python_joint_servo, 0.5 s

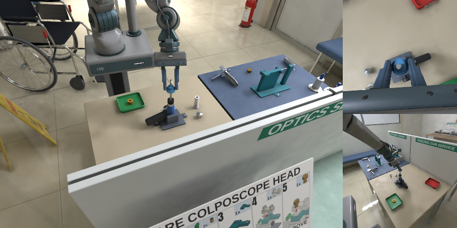R joints -19 21 11 111 -47 32 -104, 574 189 178, 50 -10 -86, -19 -98 0, 30. Torso joints 486. Base. Camera 1160 16 676, -66 20 -72, 28 96 1
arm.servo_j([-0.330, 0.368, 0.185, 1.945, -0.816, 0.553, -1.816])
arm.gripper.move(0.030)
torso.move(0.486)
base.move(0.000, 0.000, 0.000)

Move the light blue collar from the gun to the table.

arm.servo_j([-0.265, 0.286, 0.259, 1.865, -0.670, 0.684, -1.991])
arm.gripper.move(0.020)
